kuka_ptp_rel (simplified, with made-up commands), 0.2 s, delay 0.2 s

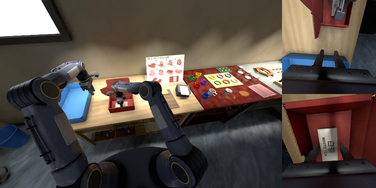R joints -23 77 10 53 -31 64 -47, 568 87 35, 0 0 -100, 100 1 0, 64. L joints 0 43 -8 61 -12 74 -92, 594 284 203, 0 -5 -100, -100 -1 0, 30. Torso joints 510. Base. Head -9 49. Camera 52 -10 741, 65 -10 -75, -15 -99 0

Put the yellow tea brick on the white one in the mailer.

R: PTP_REL {A1 -0.40, A2 -3.51, A3 0.43, A4 1.13, A5 0.60, A6 2.46, A7 -0.29}
R: GRIP(69.6)
